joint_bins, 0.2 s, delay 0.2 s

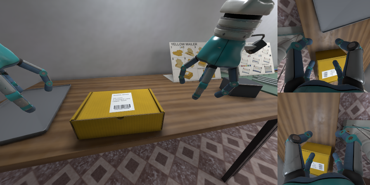R joints 64 66 -57 135 -108 91 127, 383 -235 926, 26 -1 -96, -67 72 -19, 79, tips 0 -46 123, 47 0 123, 0 47 123, -47 0 123. L joints 70 62 -63 129 -107 88 124, 404 211 925, 25 -1 -97, 71 68 18, 80, tips 0 47 123, 46 0 123, 0 -47 123, -47 0 123. Torso joints 413. Base. Head -11 27. Camera 167 -17 1035, 88 -16 -45, -18 -98 0

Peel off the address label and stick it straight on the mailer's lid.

done
